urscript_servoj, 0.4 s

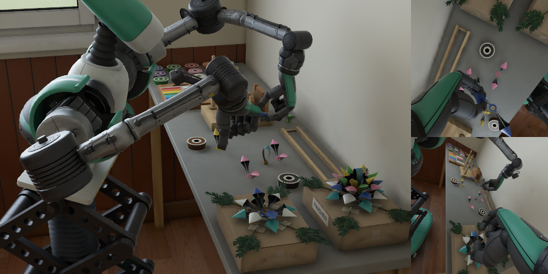R joints 144 79 -106 112 135 -80 -37, 415 -227 254, -8 8 -99, 25 97 6, 13, tips 17 27 106, 17 66 108, 6 44 74, -10 40 66, -22 39 59. L joints 134 36 -116 85 122 -95 38, 481 158 169, -76 7 -64, -64 6 77, 8, tips 15 -35 124, 24 -58 126, 6 -58 126, -10 -40 64, -22 -39 57. Torso joints 153. Base. Camera 488 -1324 774, -10 90 -42, 99 11 0
servoj([2.5202, 1.3788, -1.8531, 1.9613, 2.3619, -1.3911, -0.6412]) # right
rq_move(221) # right
set_thumb([0.017, 0.027, 0.106]) # right
set_index([0.017, 0.066, 0.108]) # right
set_middle([0.006, 0.044, 0.074]) # right
set_ring([-0.010, 0.040, 0.066]) # right
set_little([-0.022, 0.039, 0.059]) # right
servoj([2.3339, 0.6206, -2.0270, 1.4902, 2.1354, -1.6565, 0.6603]) # left
rq_move(234) # left
set_thumb([0.015, -0.035, 0.124]) # left
set_index([0.024, -0.058, 0.126]) # left
set_middle([0.006, -0.058, 0.126]) # left
set_ring([-0.010, -0.040, 0.064]) # left
set_little([-0.022, -0.039, 0.057]) # left
set_torso([0.153])
set_base([0.000, 0.000, 0.0000])

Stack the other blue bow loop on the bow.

servoj([2.5212, 1.3777, -1.8523, 1.9639, 2.3619, -1.3898, -0.6377]) # right
set_thumb([0.017, 0.028, 0.107]) # right
set_little([-0.021, 0.039, 0.059]) # right
servoj([2.3348, 0.6240, -2.0274, 1.4929, 2.1349, -1.6563, 0.6592]) # left
rq_move(255) # left
set_thumb([0.016, -0.039, 0.123]) # left
set_index([0.024, -0.057, 0.125]) # left
set_middle([0.006, -0.057, 0.125]) # left
set_little([-0.021, -0.039, 0.057]) # left
set_base([0.039, -0.108, -0.0021])
